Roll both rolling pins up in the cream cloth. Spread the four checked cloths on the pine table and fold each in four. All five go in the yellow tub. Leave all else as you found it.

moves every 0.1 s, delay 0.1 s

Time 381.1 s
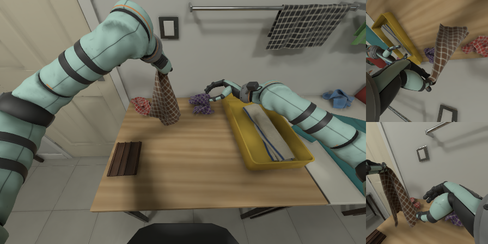C548 R523579352411546497490487599035t512516604i518563606m504563606e612575276 L480551362481527594430429506000t513458602i519455606m504470600e412552302 E500540

R492512486499503513500 L503487494
R492512486499504512500 L503487494
R492512486498506512500 L504488494
R492511485498507512500 L503489495
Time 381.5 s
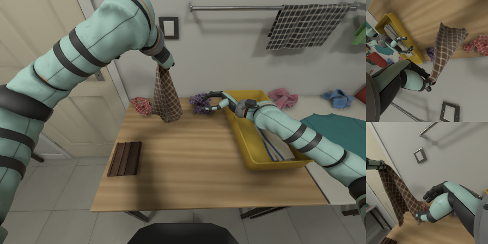C548 R520584347404528502498488599034t513516604i518562605m504563606e611586270 L482546360481527594430429506000t513458602i519455606m504470600e414548303 E500540

R492510486499507512500 L502489496
R492510487499507511500 L502490496
R493511487499508510500 L502492496
R493511487499508510500 L501493496
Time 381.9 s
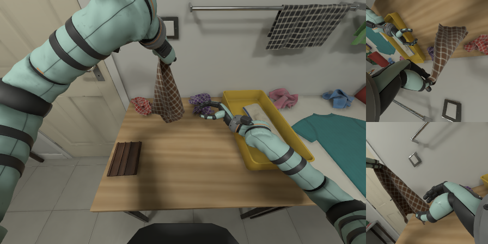C548 R517589341401511512511491599034t513516604i518562605m504563606e604604260 L483542359481527594430429506000t513458602i519455606m504470600e415544303 E500540

R492510487499509509500 L501493496
R492509487499510509500 L501493497
R493509487499510509500 L501494497
R493509488499510508500 L501495497
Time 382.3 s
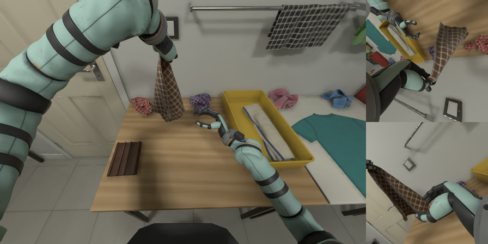C548 R514594337404497526527495596034t513516604i518562605m504563606e587621245 L484539358481527594430429506000t513458602i519455606m504470600e416542303 E500540

R494507490499508506500
R496504493499506504500 L500497499
R498502496499504502500 L500498499
hold
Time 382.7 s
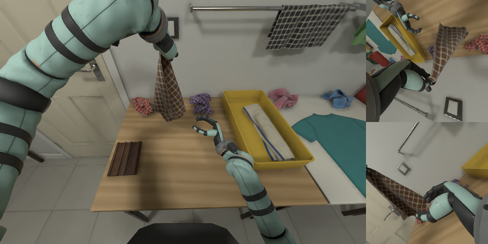C548 R512597334408490538538500593034t513516604i518562605m504563606e571628233 L484538358481527594430429506000t513458602i519455606m504470600e417541304 E500540

hold
hold
hold
hold
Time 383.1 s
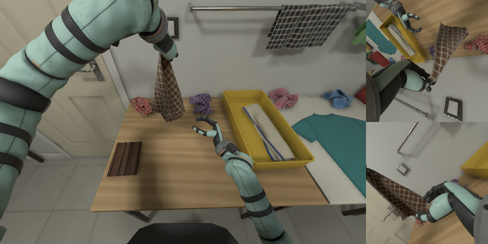C548 R512597334408490538538500592034t513516604i518562605m504563606e569629232 L484539358481527594430429506000t513458602i519455606m504470600e416541303 E500540

hold
hold
hold
hold
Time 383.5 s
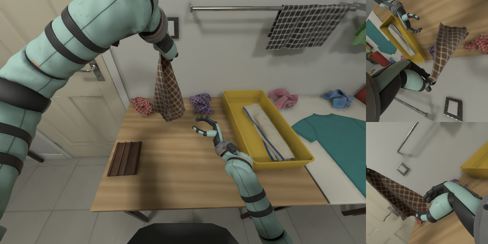C548 R512597334408490538538500592034t513516604i518562605m504563606e569629232 L484539358481527594430429506000t513458602i519455606m504470600e417541303 E500540

hold
hold
hold
hold
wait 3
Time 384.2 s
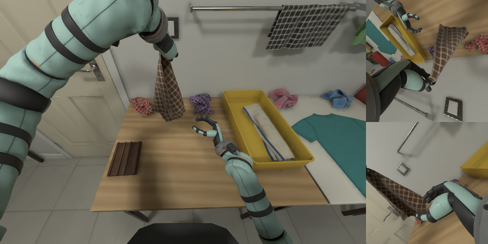C548 R512597334408490538538500592034t513516604i518562605m504563606e569629232 L484539358481527594430429506000t513458602i519455606m504470600e417541303 E500540

hold
hold
hold
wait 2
R494497499500502501500
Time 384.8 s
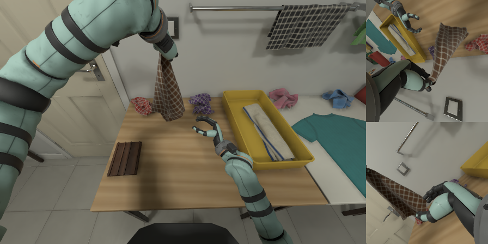C548 R512597334408490538538500592034t513516604i518562605m504563606e569629232 L484539358481527594430429506000t513458602i519455606m504470600e417541303 E500540

R487496499501505501500i500501500m500499499
R481496500501507500500t500501500i500500501
R478496501500508500500e456500493
R485497500e484499501
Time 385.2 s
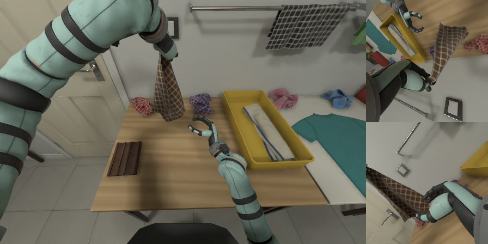C548 R507596334411489544544500590033t513516604i518563605m504562605e557630229 L484539358481527594430429506000t513458602i519455606m504470600e416541303 E500540

R495497499500502500500m500500501e515500509
Re528500514
Re530499515
Re530497516
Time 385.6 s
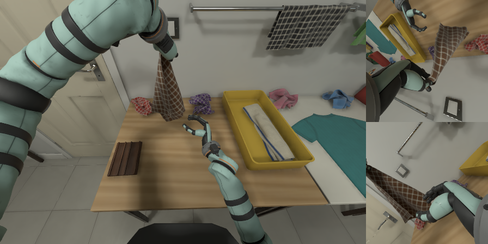C548 R503596335413489549549500587033t513517604i518562606m504562605e558630232 L484539358481527594430429506000t513458602i519455606m504470600e417542303 E500540

Re530495518
R500499499e531492520
R498498500e525492520
R490496502500503501500e498498513
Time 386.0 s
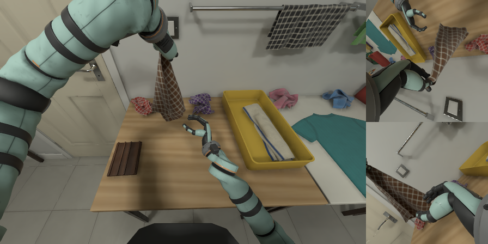C548 R504596335413489548549500587032t513517604i518562606m504562606e572627239 L484539358481527594430429506000t513458602i519455606m504470600e417541303 E500540

R481495504500506501500e473504505
R476495505501505500500
R476495506501504500500t500501500i500499499
R479496508500504500500
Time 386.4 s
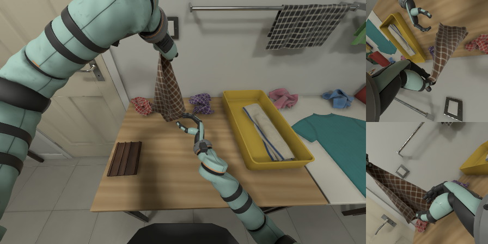C548 R496594337416488554554500584032t513517604i518562606m504562606e564628242 L484539358481527594430429506000t513458602i519455606m504470600e416541303 E500540

R480496510499503500500i500499500m500499500
R481496512499503500500e477496513
R483496513500502500500e484494517
R486497512e491494517
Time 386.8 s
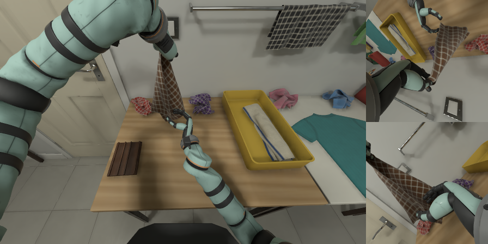C548 R487593342419488558559500581031t513517604i518561605m504561606e552627246 L484539358481527594430429506000t513458602i519455606m504470600e417541303 E500540

R491497508500501500500e496495514
R496497503e498498508
Re500499503
hold
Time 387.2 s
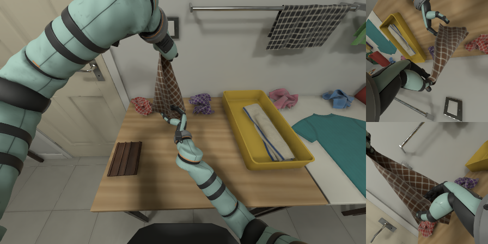C548 R483592346420488559560500580031t513517604i518561606m504561606e549625251 L484539358481527594430429506000t513458602i519455606m504470600e417541303 E500540

hold
hold
R501499499
R501499500
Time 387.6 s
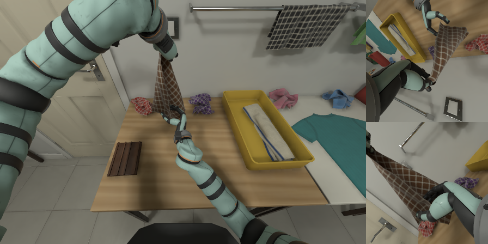C548 R483592346420488559560500580031t513517604i518561606m504561606e549625251 L484539358481527594430429506000t513458602i519455606m504470600e417541303 E500540

hold
R501498499
hold
hold
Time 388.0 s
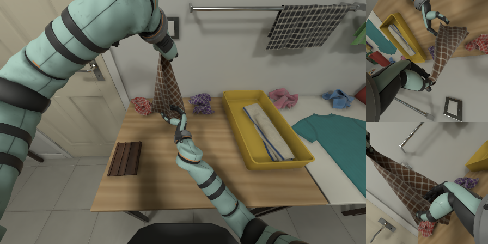C548 R483592346420488559560500580031t513517604i518561606m504561606e549625251 L484539358481527594430429506000t513458602i519455606m504470600e417541303 E500540

hold
Ri500499500m500499500
Rt500504500i500494500m500494500
hold
Rt500504500i500494500m500494500
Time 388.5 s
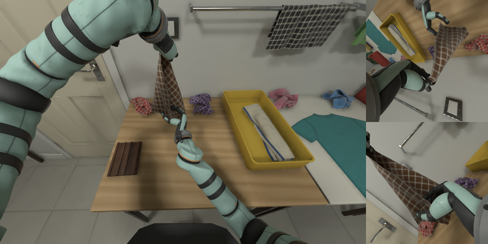C548 R483592346420488559560500580026t513519604i518558606m504558606e549625251 L484539358481527594430429506000t513458602i519455606m504470600e417541303 E500540

Rt500504500i500494499m500494499
Rt500504500i500494500m500494500
Rt500504500i500494500m500495500
Rt500504500i500495500m500495500
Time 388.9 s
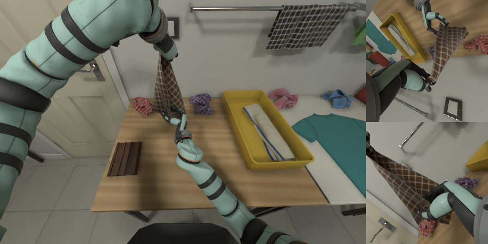C548 R483592346420488559560500580016t513523604i518552605m504551605e549625251 L484539358481527594430429506000t513458602i519455606m504470600e417541303 E500540

Rt500504500i500494500m500494500
Rt500504500i500494500m500495500
Rt500505500i500495500m500495500
Rt500505500
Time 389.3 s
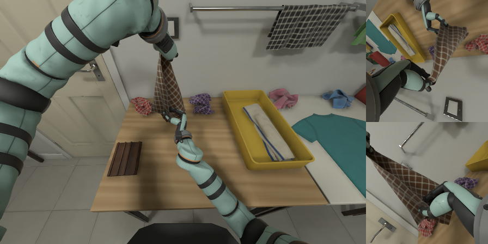C548 R483592346420488559560500580004t513528604i518545606m504545606e549625251 L484539358481527594430429506000t513458602i519455606m504470600e417541303 E500540

Rt500505500i500497499m500497500
Rt500505500i500495499m500495500
Rt500505500
Rt500506500
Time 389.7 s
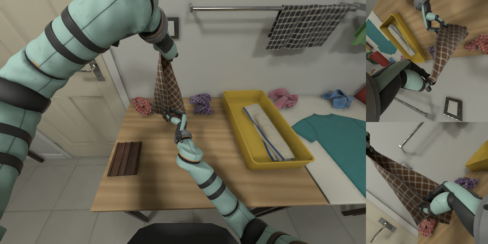C548 R483592346420488559560500580000t513531605i518542605m504541606e549625251 L484539358481527594430429506000t513458602i519455606m504470600e417541303 E500540

Rt500505499
Rt502519493i498489495m500492496
Rt504531485i496481490m501488493
Rt505538478i496477486m502486491
